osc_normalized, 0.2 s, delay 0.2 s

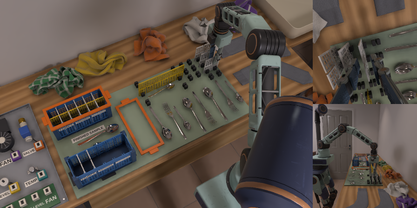R 591 -263 951, -1 0 -100, -100 0 1, 28. Base. Camera -107 456 2134, 44 -27 -86, -49 -87 2

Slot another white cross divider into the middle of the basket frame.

[0.000, 0.000, 0.000, 0.000, 0.000, 0.000, 0.59, 0.000, 0.000, 0.000]
